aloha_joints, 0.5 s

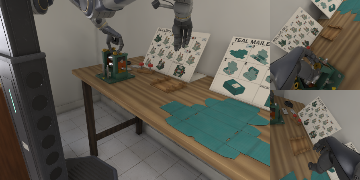R joints 106 100 -89 115 109 -51 -16, 375 -373 247, 0 0 -100, 94 35 0, 44, tips 15 17 124, 22 76 126, 4 76 126, -13 76 121, -27 78 109. L joints 24 108 -111 122 55 -48 78, 378 -6 178, 0 1 -100, -78 63 1, 18, tips 15 -30 124, 24 -63 125, 7 -64 125, -10 -42 57, -22 -42 51. Torso joints 582. Base. Camera -405 -717 411, 74 54 -41, 59 -81 0
[0.414, 1.888, -1.932, 2.121, 0.956, -0.837, 1.363, 0.19, 0.015, -0.030, 0.124, 0.024, -0.063, 0.125, 0.007, -0.064, 0.125, -0.010, -0.042, 0.057, -0.022, -0.042, 0.051, 1.855, 1.742, -1.550, 1.999, 1.900, -0.888, -0.279, 0.45, 0.015, 0.017, 0.124, 0.022, 0.076, 0.126, 0.004, 0.076, 0.126, -0.013, 0.076, 0.121, -0.027, 0.078, 0.109, 0.582, 0.000, 0.000, 0.000]

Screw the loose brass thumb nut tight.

[0.550, 1.856, -1.925, 1.979, 1.593, -0.501, 0.184, 0.04, 0.016, -0.044, 0.120, 0.023, -0.056, 0.123, 0.006, -0.058, 0.123, -0.011, -0.043, 0.056, -0.022, -0.042, 0.051, 1.856, 1.742, -1.550, 2.000, 1.900, -0.888, -0.279, 0.45, 0.015, 0.017, 0.124, 0.021, 0.077, 0.126, 0.004, 0.076, 0.126, -0.013, 0.076, 0.121, -0.027, 0.078, 0.109, 0.583, 0.000, 0.000, 0.000]
